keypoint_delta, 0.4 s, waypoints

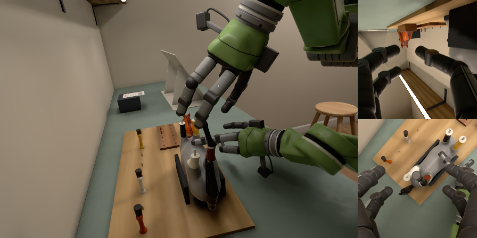R 36 132 359, -46 86 22, 58 11 81, 86, tips 18 -53 147, 18 48 147, -18 48 147, -18 -49 147. L 84 280 520, -62 22 76, -78 -8 -61, 21, tips 18 4 145, 18 -33 147, -18 -33 146, -18 107 125. Base. Camera 359, -5 38 92, 99 12 0

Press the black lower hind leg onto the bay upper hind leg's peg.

R482490507534515515531519446t500513500i500488500m500488500r500516500 L500512499500505498507498504t500500500i500500500m500500500r500500500 B500500500
